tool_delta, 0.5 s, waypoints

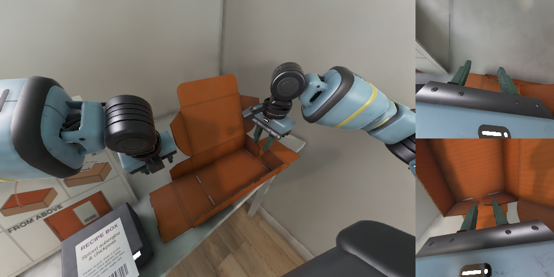R 179 315 345, -3 100 6, -53 -6 85, 33. L -144 318 259, -11 92 37, 85 -11 51, 60. Base. Head -19 40. Camera 392, 0 65 76, 100 0 0

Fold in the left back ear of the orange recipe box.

R500500517504500500504 L434534511507492502500 B500500500
